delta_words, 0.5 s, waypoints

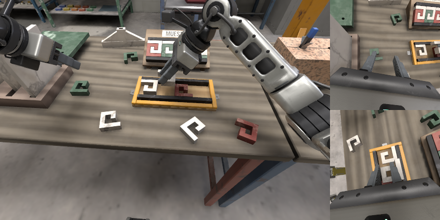R -4 295 383, -57 82 4, 8 0 100, 27. L -264 245 374, 21 79 58, 94 0 -33, 48. Base. Camera 379, 0 76 65, 100 0 0

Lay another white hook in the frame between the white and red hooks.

R down 21 away 1 tipaway 0 close 27 L right 0
